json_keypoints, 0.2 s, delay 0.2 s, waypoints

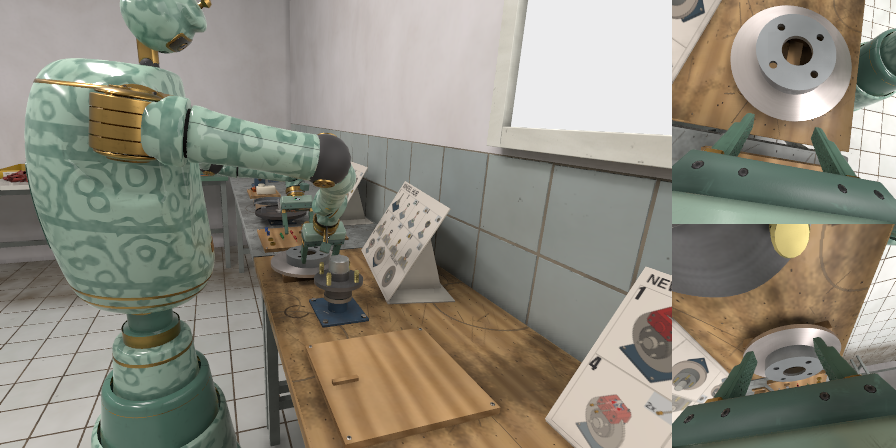R 435 111 81, -1 48 -87, -100 -2 0, 79. L 429 388 82, 1 -48 -88, -100 -1 -1, 80. Base. Camera 190 -911 479, 27 92 -27, 96 -27 2
{"right": {"points": [436.1, 53.0, 185.8, 484.7, 112.0, 80.8, 385.5, 110.3, 80.8]}, "left": {"points": [428.0, 446.3, 187.0, 379.4, 387.8, 81.6, 479.4, 389.1, 82.2]}, "base": [0.0, 0.0, 0.000]}

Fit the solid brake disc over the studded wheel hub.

{"right": {"points": [435.1, 57.0, 140.5, 483.6, 116.2, 35.6, 384.4, 114.1, 35.5]}, "left": {"points": [429.4, 442.3, 142.2, 379.9, 384.0, 37.0, 479.9, 385.9, 36.5]}, "base": [0.2, 0.5, -0.001]}
